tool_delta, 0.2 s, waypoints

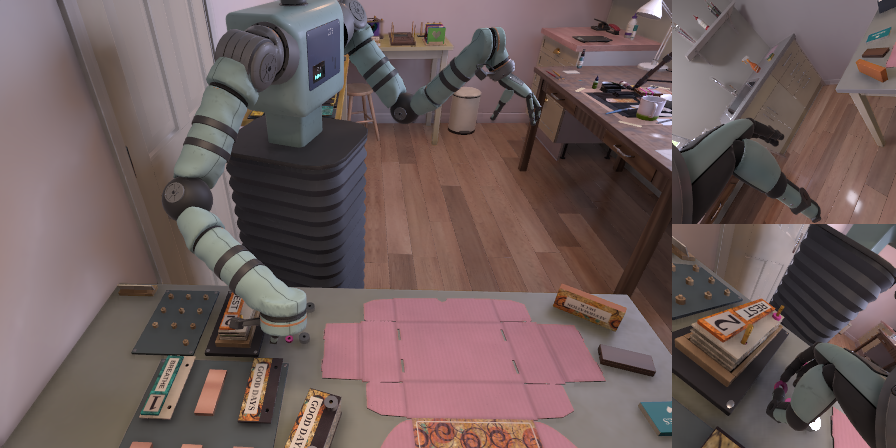R -144 678 590, -21 98 1, 6 0 100, 5, tips 14 26 90, 15 49 92, 6 37 57. L 457 403 1060, 0 100 0, -92 0 40, 81, tips 13 10 103, 18 -89 104, 3 -90 105. Base. Camera 1519, -1 57 82, 100 3 0

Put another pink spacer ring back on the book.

R508500472500500500496t500502499i500498498m500500500 L500500500 B500500500
